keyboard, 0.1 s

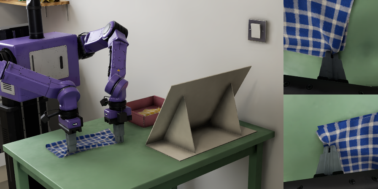R -276 666 1576, 1 100 0, -54 0 84, 2. L -107 671 1666, 1 100 -4, 87 1 49, 3. Base. Camera 685, -1 28 96, 100 3 0

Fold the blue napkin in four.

R> a1 r7 w2 x2 L> a2 r8 w2 z2
